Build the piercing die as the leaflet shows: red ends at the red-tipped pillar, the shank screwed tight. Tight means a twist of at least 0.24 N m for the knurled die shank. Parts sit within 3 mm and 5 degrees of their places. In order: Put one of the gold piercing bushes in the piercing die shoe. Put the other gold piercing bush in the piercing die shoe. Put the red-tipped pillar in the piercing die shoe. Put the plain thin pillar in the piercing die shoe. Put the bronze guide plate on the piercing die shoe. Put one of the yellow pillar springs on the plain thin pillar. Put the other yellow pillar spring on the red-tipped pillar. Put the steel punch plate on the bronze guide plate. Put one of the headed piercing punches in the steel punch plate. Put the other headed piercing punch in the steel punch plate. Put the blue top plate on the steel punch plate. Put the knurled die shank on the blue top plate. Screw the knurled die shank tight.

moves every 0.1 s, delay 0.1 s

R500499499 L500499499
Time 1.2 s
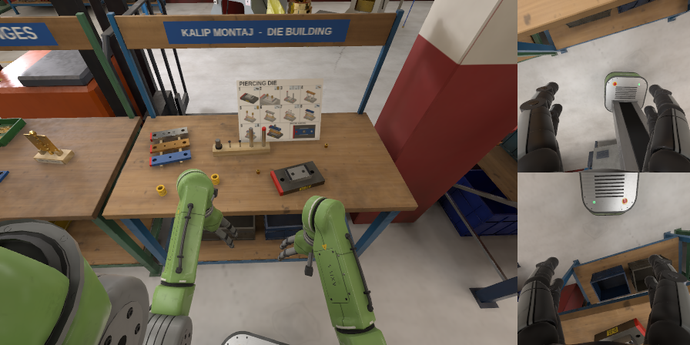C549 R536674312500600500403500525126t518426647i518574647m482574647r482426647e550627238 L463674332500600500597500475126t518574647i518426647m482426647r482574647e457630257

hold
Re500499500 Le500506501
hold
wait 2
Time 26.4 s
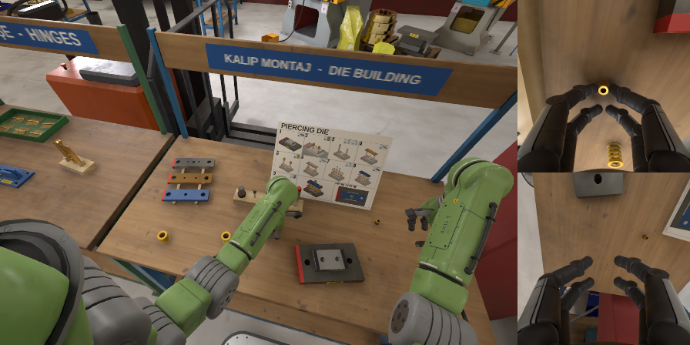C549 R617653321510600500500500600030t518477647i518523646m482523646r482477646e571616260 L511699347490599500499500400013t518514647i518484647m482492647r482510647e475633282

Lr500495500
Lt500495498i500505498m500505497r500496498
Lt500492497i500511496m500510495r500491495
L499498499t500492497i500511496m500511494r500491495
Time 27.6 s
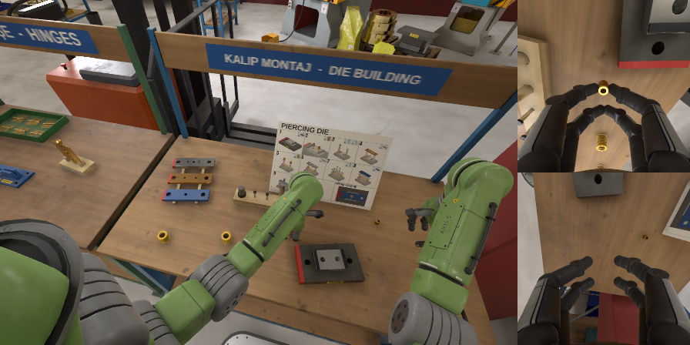C549 R617653321510600500500500600030t518477647i518523646m482523646r482477646e571616260 L527684338489599501499501400011t518512647i518485646m482496646r482507646e480628281

L548490471e526489499
L548490471e527487499
L547490471e528487499
L545491473e528487499
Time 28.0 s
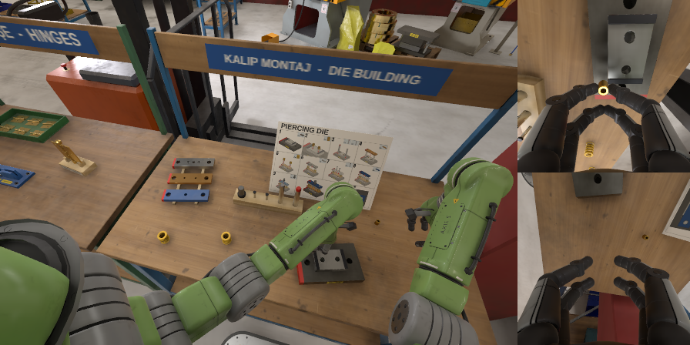C549 R617654321510600500500500600030t518477647i518523646m482523646r482477646e571616260 L548680326489599500499500400011t518512647i518485646m482496646r482507646e490624280

L534501478
L522510485
L510514493
L502512498
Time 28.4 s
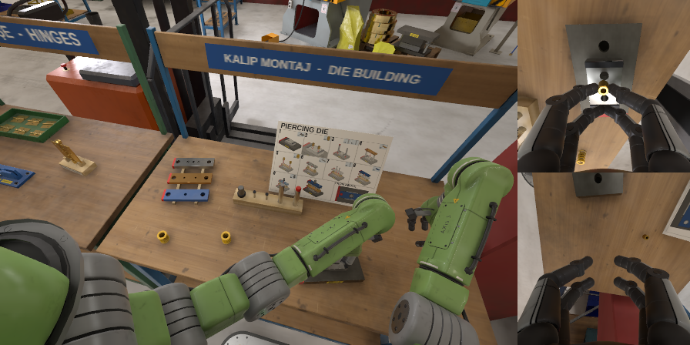C549 R616653321510600500500500600030t518477647i518523646m482523646r482477646e570616260 L561682318489599500499500400011t518512647i518485646m482496646r482507646e500620280

hold
hold
hold
L499500499
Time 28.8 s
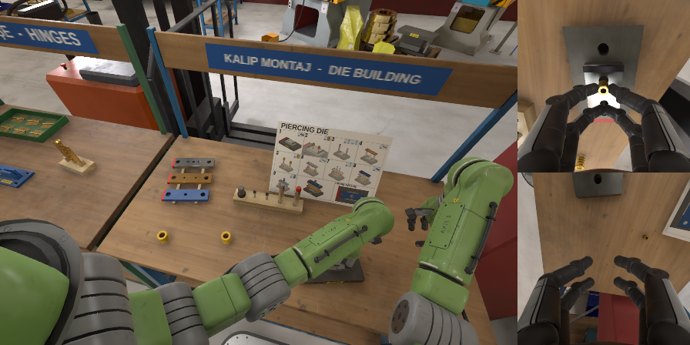C549 R617653321510600500500500600030t518477647i518523646m482523646r482477646e571616260 L561684318490599500499500400011t518512647i518485646m482496646r482507646e501621279

hold
hold
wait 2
L498499499
hold
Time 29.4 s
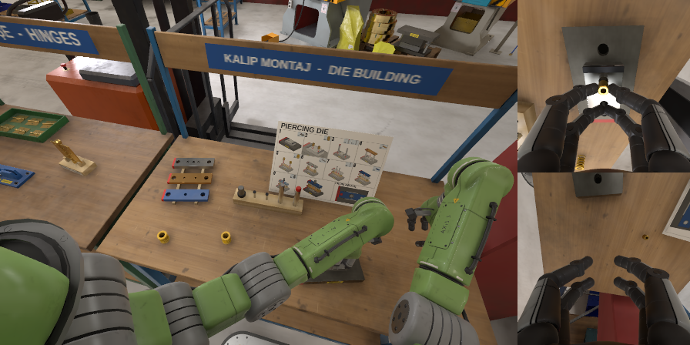C549 R616653321510600500500500600030t518477647i518523646m482523646r482477646e571616260 L561684318490599500499500400011t518512647i518485646m482496646r482507646e500621279

L500502499
L501506499
L500507499
L498505500
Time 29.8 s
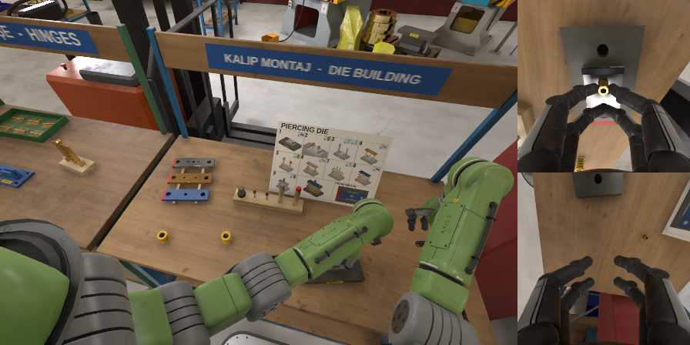C549 R617653321510600500500500600030t518477647i518523646m482523646r482477646e571616260 L562686318489599500499500400011t518512647i518485646m482496646r482507646e501621280

L498504500
L499503499
L499502499
hold
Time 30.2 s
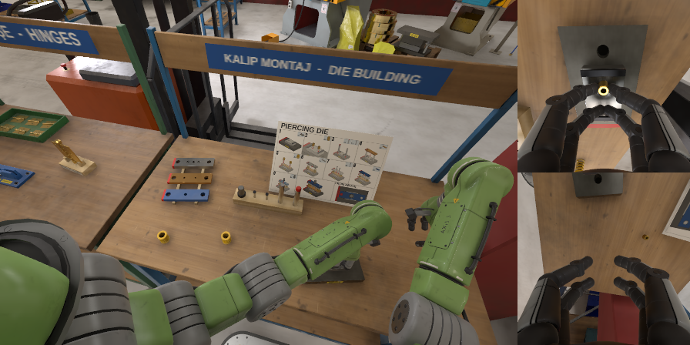C549 R616653321510600500500500600030t518477647i518523646m482523646r482477646e571616260 L562688318489599500499500400011t518513647i518486646m482496646r482507646e501622280

hold
Lt500494498i500508498m500508497r500493497
Lt500498499i500503499m500503499r500497499
Lt500501500i500499500m500499500r500501500
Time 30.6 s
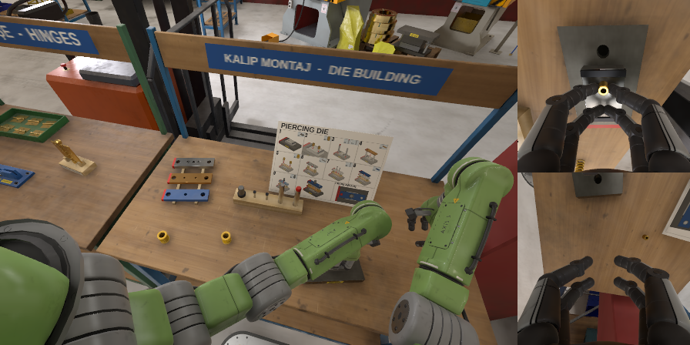C549 R617653321510600500500500600030t518477647i518523646m482523646r482477646e571616260 L562688318490599500499500400011t518513647i518485647m482495646r482507646e501622280

hold
Lt500502500i500498500m500498500r500502500
Lt500503500i500498500m500498500r500502500
Lt500506500i500495500m500494500r500506500
Lt500509500i500491500m500486500r500511500
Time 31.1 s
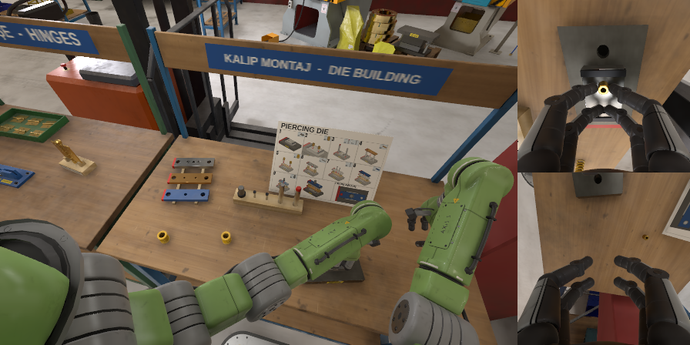C549 R617653321510600500500500600030t518477647i518523646m482523646r482477646e571616260 L562688318490599500499500400015t518515647i518483647m482493647r482509646e501622280

Lt500509500r500510500
Lt500504500i500495500
Lt500500499
Lt500497500i500499500
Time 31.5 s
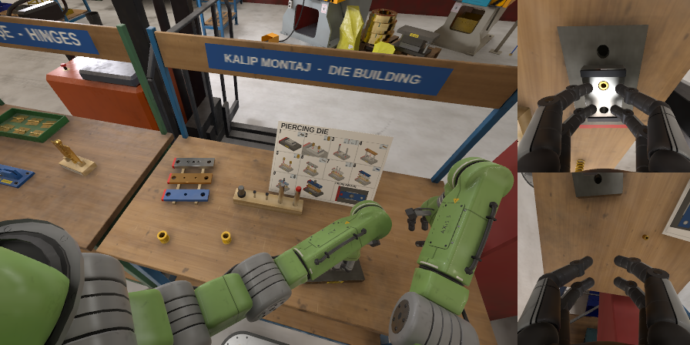C549 R617653321510600500500500600030t518477647i518523646m482523646r482477646e571616260 L562688318490599500499500400032t518524647i518476646m482481647r482519646e501622280

Li500499500r500501500
hold
Lt500499500
R499500500
R499503505 L497492500
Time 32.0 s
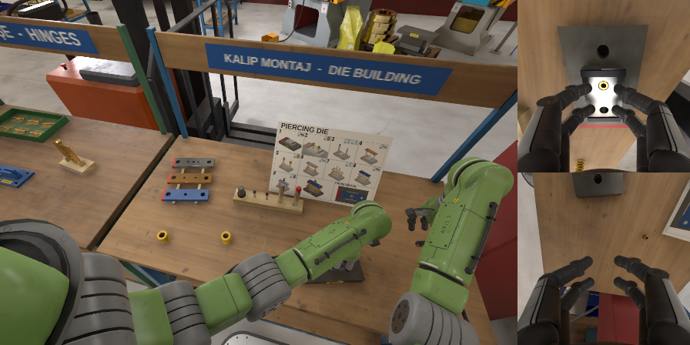C549 R617653321510600500500500600030t518477647i518523646m482523646r482477646e571616260 L562688318490599500499500400030t518521647i518475646m482479647r482521647e501622280

R499508512 L494484500
R500515521 L481483504i500501500
R501520528 L466488508i500503500
R502525535501500499500 L454493511500501500500i500504500
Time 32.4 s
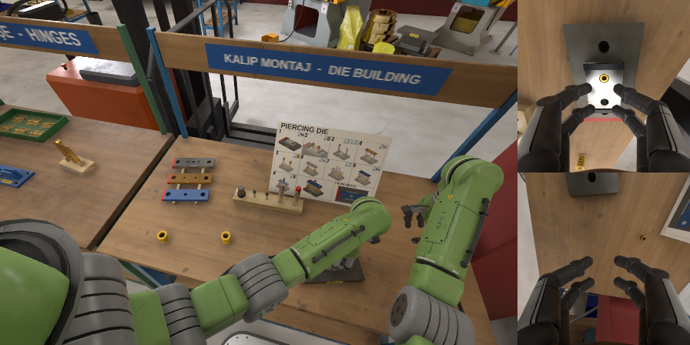C549 R617657326509600499500501600030t518477647i518523646m482523646r482477646e572617264 L559683319490600501499500400030t518521647i518475646m482479647r482521647e498622279

R501527539 L448496512
R501529540 L446498512
R502528539 L446498513499501501500
R502529537 L447499513
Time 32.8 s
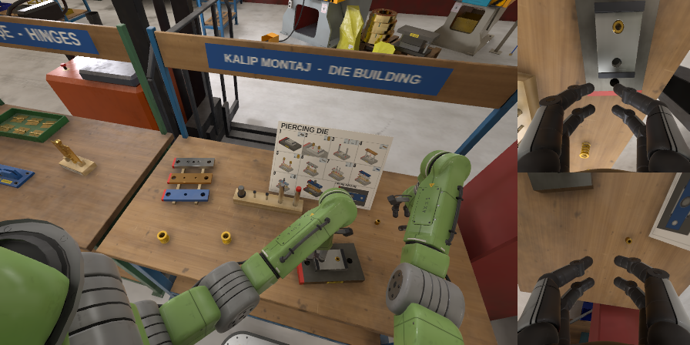C549 R618669342510600499500501600030t518477647i518523646m482523646r482477646e576619275 L539681323491600501498501400026t518521647i518478646m482479647r482521647e484626276

R502528534 L447499512500501501500
R501526524 L446499512500501501500
R500522513e503493511 L445498512
R499518504 L446498512500501501500
